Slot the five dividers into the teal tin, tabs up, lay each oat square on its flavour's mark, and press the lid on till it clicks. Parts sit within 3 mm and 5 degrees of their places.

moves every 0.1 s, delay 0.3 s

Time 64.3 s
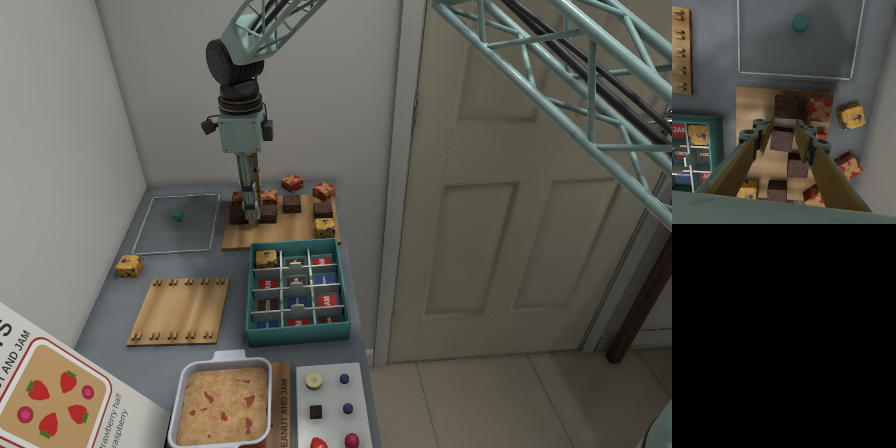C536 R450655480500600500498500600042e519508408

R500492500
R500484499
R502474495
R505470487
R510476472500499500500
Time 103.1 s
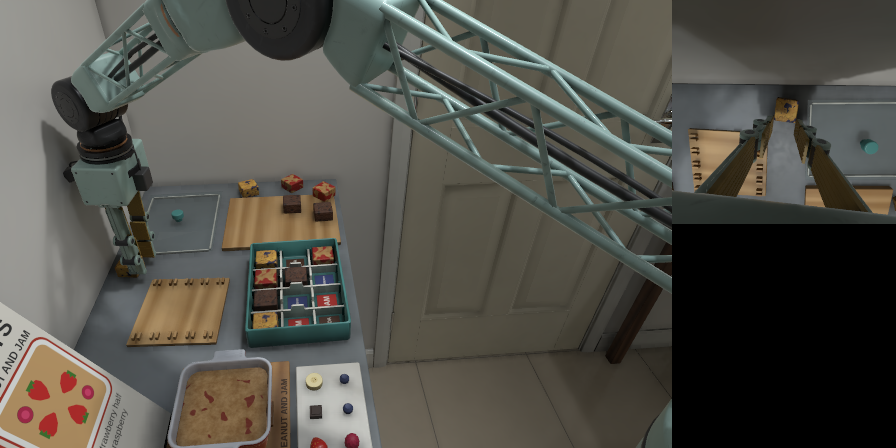C536 R397659436500600500504500600042e489523382

R507463498
R523467494500499500500
R538479490500498499500
R549491486499497499500
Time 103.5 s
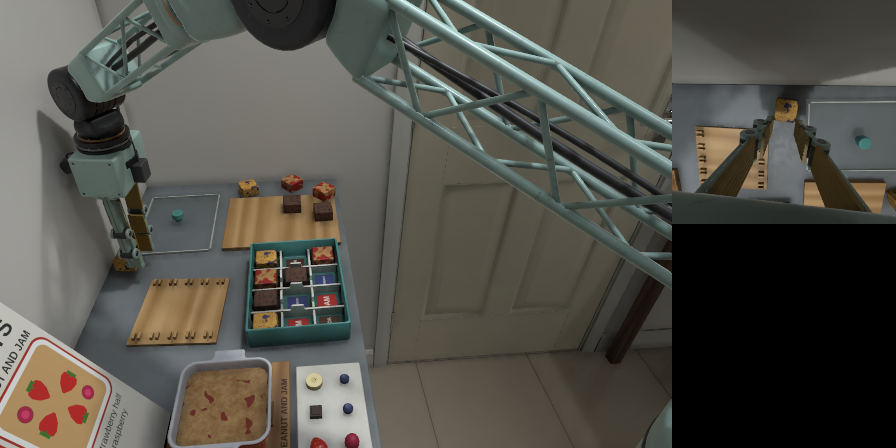C536 R398652436500600500504500600042e491519381

R553497485499497499500
R556501485499497499500
R555500485
R555500485499498498500
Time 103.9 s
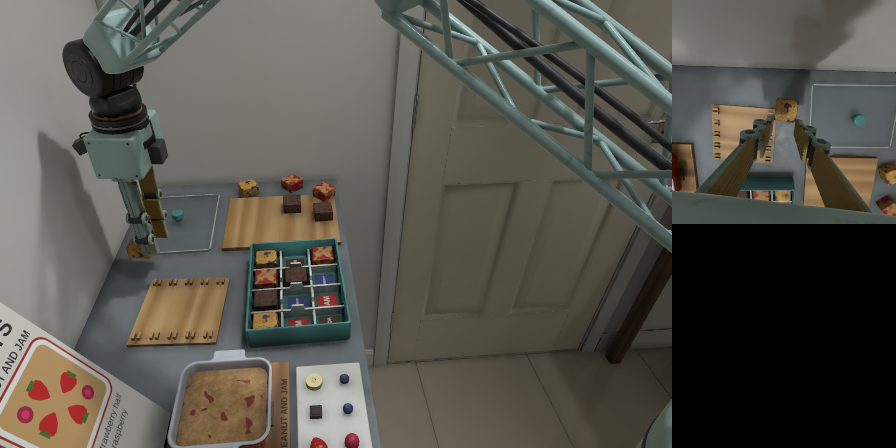C536 R411643432499600501502499600042e500501378

R555500485499497497500
R555501485499497497500
R555501485499497498500
R555501485499497498500
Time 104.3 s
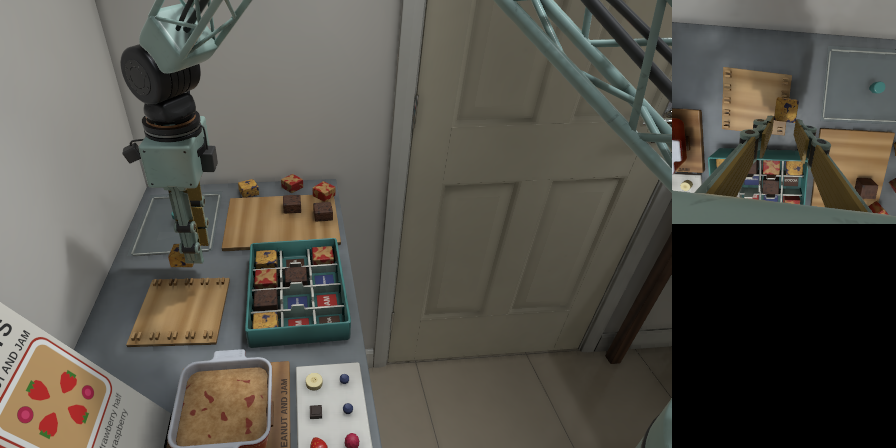C536 R434643426498600501499499600042e512484375

R555501485498497497500
R554501484498498497500
R554501485499498497500
R549501487499498498500
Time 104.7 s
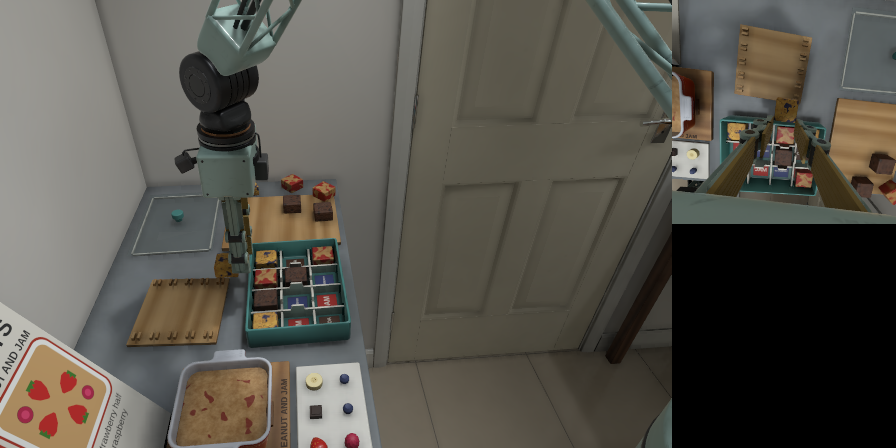C536 R454643420498600501495499600042e524471373

R541501489499498498500
R529501493
R518500495
R507501498
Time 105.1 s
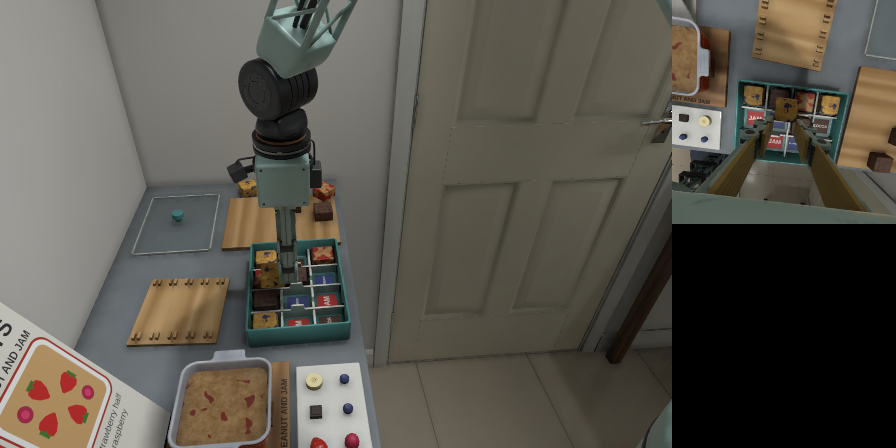C536 R479644413498600501491499600042e534463371

hold
hold
hold
R500505500
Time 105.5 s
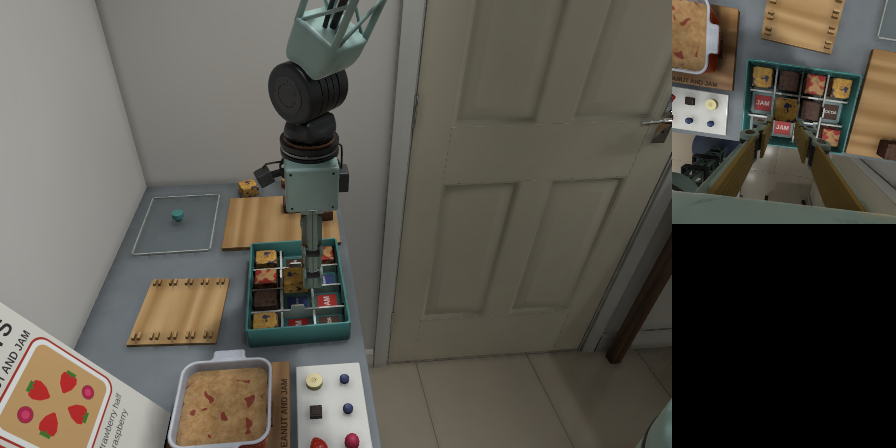C536 R488644411499600500490499599042e538460371

R500512500
R500519500
R500522500
R500520500
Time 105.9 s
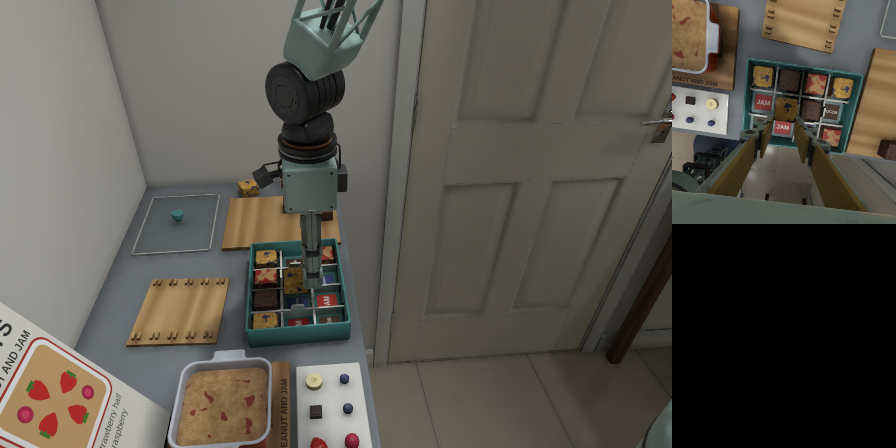C536 R488645411500600500490500599042e537461371

R500516500
R500511500
R500509500
hold
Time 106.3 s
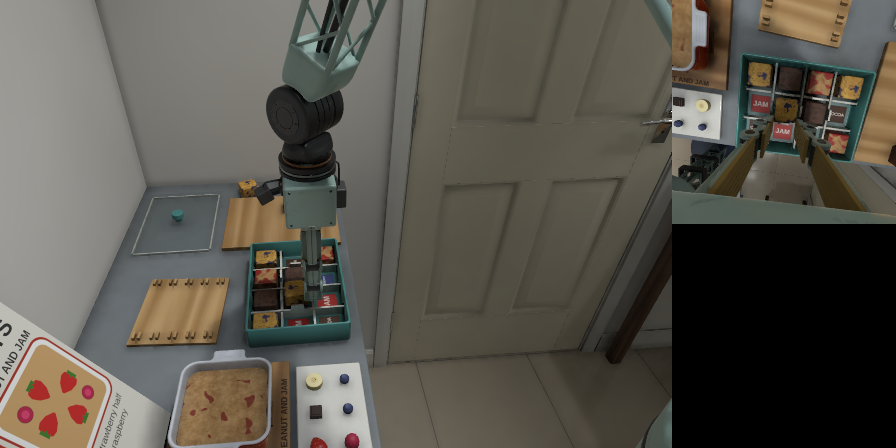C536 R488653411500600500490500599042e533466375

hold
R500500500
hold
R500500500500500500505
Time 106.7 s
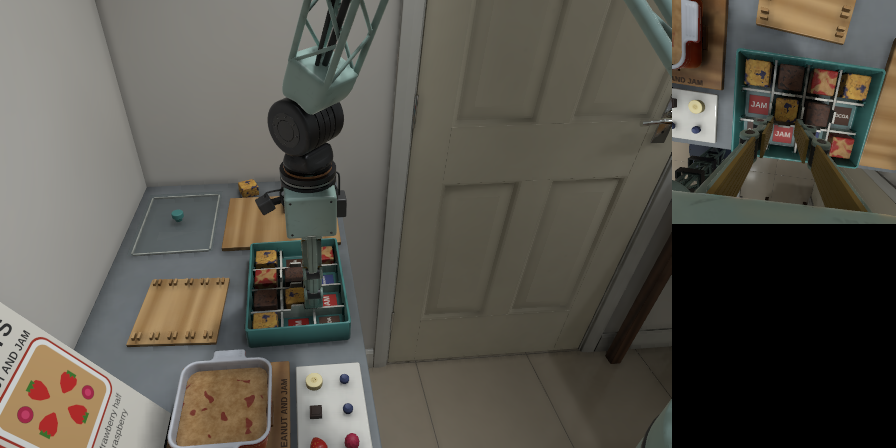C536 R488657411500600500490500599042e531468376

R500500500
hold
hold
R500498500
R500491500
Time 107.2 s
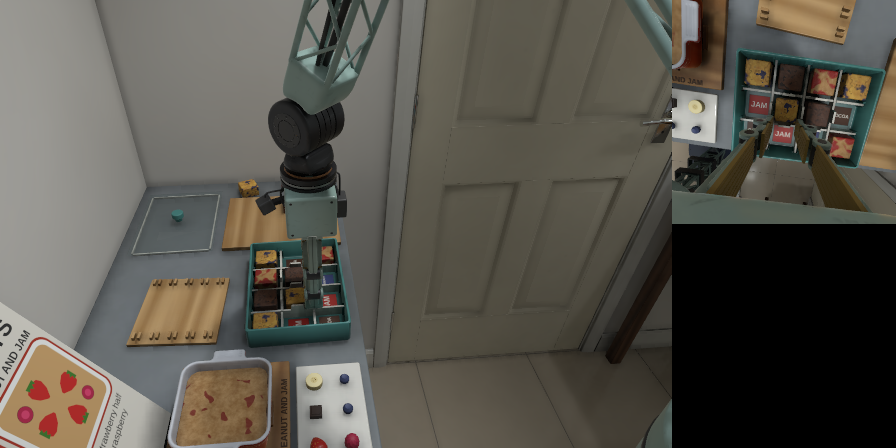C536 R488657411500600500490500599047e531468376

R499483502
R496476509500502500500
R491475519500506500500
R485483533499511500500
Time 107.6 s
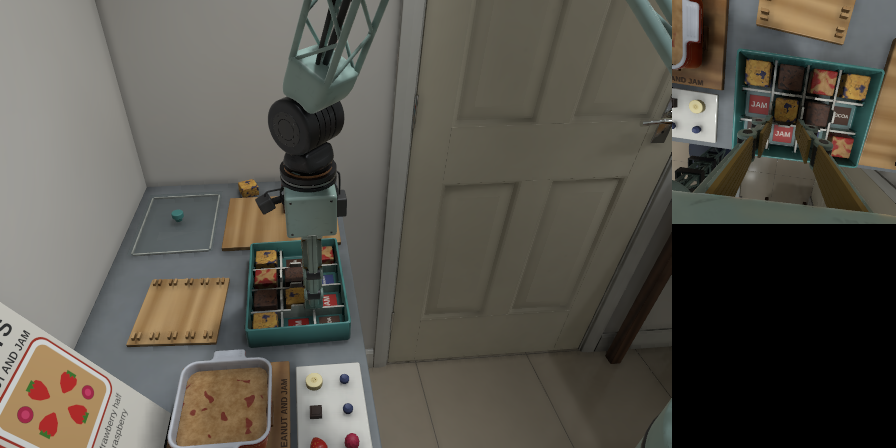C536 R488656411500600500490500599047e532467376

R480494545499516499500
R477502551500519499500
R476504551501519500500
R477503552501519501500
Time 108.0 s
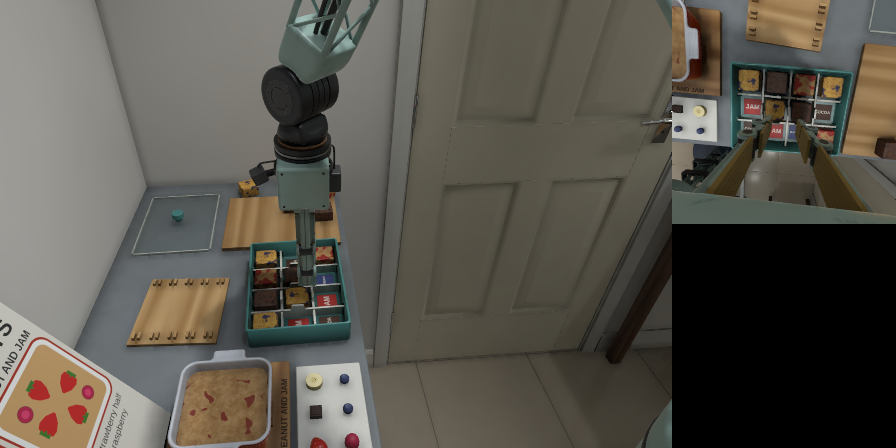C536 R484646418499600500498500600047e535464376

R477504553501519501500
R477504552502520501500
R477504551503520501500
R476504552502519501500
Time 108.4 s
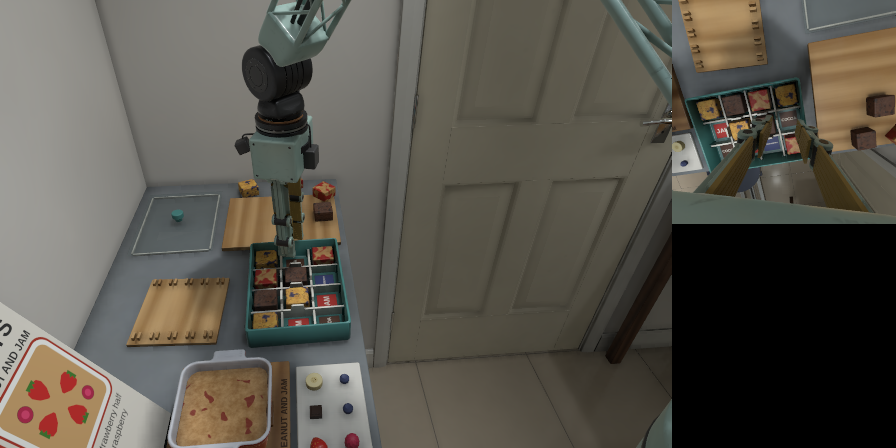C536 R475647439501600498525501597047e532474387

R476504552502519501500
R477504553502519501500
R477505551503519501500
R476505552503519501500
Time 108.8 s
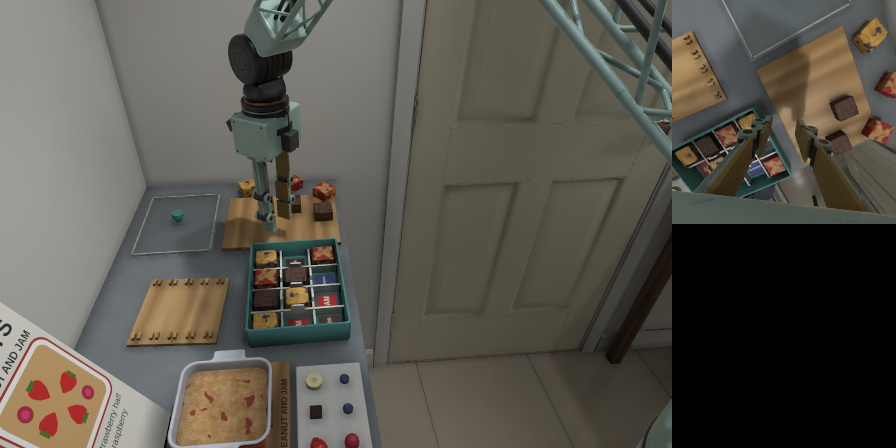C536 R465648460501600498551501586047e528487398

R476505552502519502500
R477504552502519502500
R478505551502519502500
R479505546503515501500
